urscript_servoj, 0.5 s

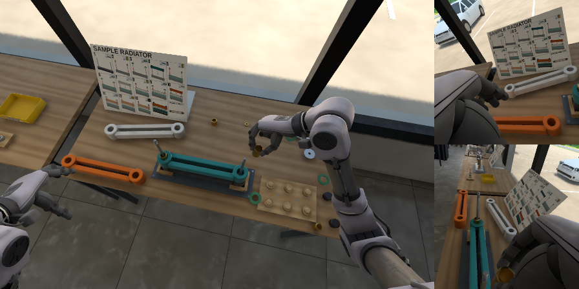R joints 10 25 129 60 -96 10, 433 -211 305, -21 35 -91, 86 51 0, 17, tips 15 30 124, 22 60 125, 5 63 126, -12 42 56, -28 39 51. L joints 6 36 136 38 -93 33, 450 311 336, 0 -20 -98, -100 0 0, 96, tips 15 12 123, 26 -105 124, 5 -106 125, -16 -106 122, -40 -102 103. Torso joints 602. Base. Head -17 64. Camera 219 -18 874, 42 -13 -90, -30 -96 0
servoj([0.1687, 0.4384, 2.2438, 1.0445, -1.6819, 0.1730]) # right
rq_move(210) # right
set_thumb([0.015, 0.030, 0.124]) # right
set_index([0.022, 0.060, 0.125]) # right
set_middle([0.005, 0.063, 0.126]) # right
set_ring([-0.012, 0.042, 0.056]) # right
set_little([-0.028, 0.039, 0.051]) # right
servoj([0.0992, 0.6280, 2.3673, 0.6687, -1.6245, 0.5709]) # left
rq_move(0) # left
set_thumb([0.015, 0.012, 0.123]) # left
set_index([0.026, -0.105, 0.124]) # left
set_middle([0.005, -0.106, 0.125]) # left
set_ring([-0.016, -0.106, 0.122]) # left
set_little([-0.040, -0.102, 0.103]) # left
set_torso([0.602])
set_base([0.000, 0.000, 0.0000])
set_head([-0.3000, 1.1197])

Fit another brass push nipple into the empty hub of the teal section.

servoj([0.1925, 0.3018, 2.2361, 0.9514, -1.7754, 0.1506]) # right
rq_move(250) # right
set_thumb([0.016, 0.044, 0.120]) # right
set_index([0.022, 0.054, 0.123]) # right
set_middle([0.005, 0.055, 0.123]) # right
set_little([-0.027, 0.039, 0.051]) # right
servoj([0.0988, 0.6299, 2.3673, 0.6696, -1.6234, 0.5717]) # left
set_base([0.000, 0.000, 0.0001])
set_head([-0.2984, 1.1198])
